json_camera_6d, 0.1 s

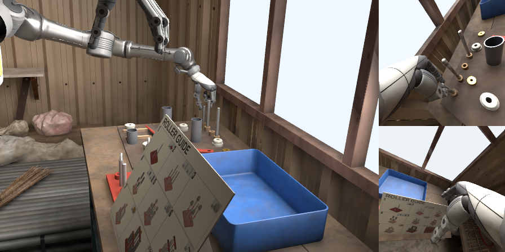R -113 -151 709, -4 94 33, 100 6 -6, 104, tips 9 -10 133, 25 112 135, 7 113 135, -11 113 131. L 65 -79 1652, -4 94 33, -94 -15 31, 6, tips 16 -34 134, 17 -67 135, 7 -47 80, -11 -43 71. Base. Camera 569, 4 -94 -33
{"right": {"position": [-0.113, -0.151, 0.709], "rotation": [0.078, -0.331, 0.940, 0.996, 0.064, -0.060], "gripper": 0.104, "thumb": [0.009, -0.010, 0.133], "index": [0.025, 0.112, 0.135], "middle": [0.007, 0.113, 0.135], "ring": [-0.011, 0.113, 0.131]}, "left": {"position": [0.065, -0.079, 1.652], "rotation": [-0.344, 0.301, -0.890, -0.938, -0.146, 0.314], "gripper": 0.006, "thumb": [0.016, -0.034, 0.134], "index": [0.017, -0.067, 0.135], "middle": [0.007, -0.047, 0.080], "ring": [-0.011, -0.043, 0.071]}, "base": [0.000, 0.000, 0.000]}

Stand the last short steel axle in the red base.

{"right": {"position": [-0.113, -0.151, 0.709], "rotation": [0.078, -0.332, 0.940, 0.996, 0.064, -0.060], "gripper": 0.104, "thumb": [0.009, -0.010, 0.133], "index": [0.025, 0.112, 0.135], "middle": [0.007, 0.113, 0.135], "ring": [-0.011, 0.113, 0.131]}, "left": {"position": [0.065, -0.076, 1.654], "rotation": [-0.344, 0.302, -0.889, -0.938, -0.145, 0.314], "gripper": 0.001, "thumb": [0.017, -0.038, 0.134], "index": [0.017, -0.062, 0.135], "middle": [0.007, -0.047, 0.080], "ring": [-0.011, -0.044, 0.070]}, "base": [0.000, 0.000, 0.000]}
